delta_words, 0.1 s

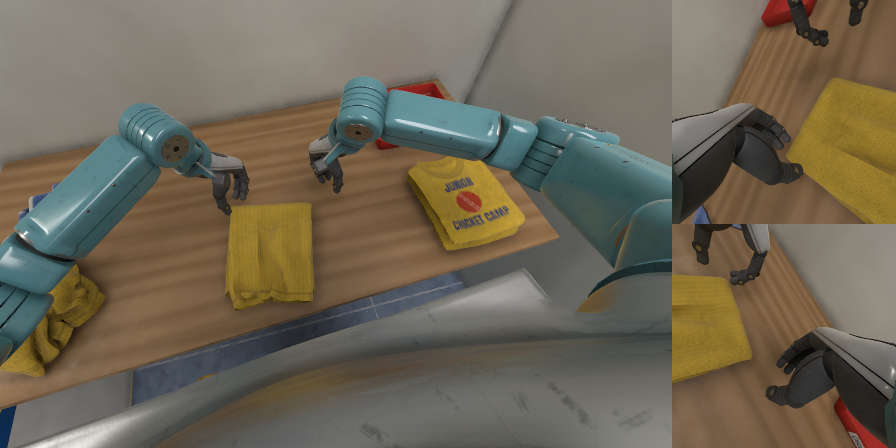R -13 476 364, 12 98 -19, -58 22 78, 32, tips 15 24 124, 21 71 126, 4 70 125. L -220 487 320, -8 95 -29, -26 -30 -92, 36, tips 15 -21 124, 21 -73 125, 4 -72 125. Base. Head -18 61. Camera 565, 0 88 48, 100 0 0

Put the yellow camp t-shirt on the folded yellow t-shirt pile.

R left 21 down 6 near 2 tipnear 2 cw 2 tipright 2 close 1t500500500i500500500m500500500 L right 1 down 3 away 7 tipnear 2 cw 1 close 4t500496500i500503500m500502500 B500500500
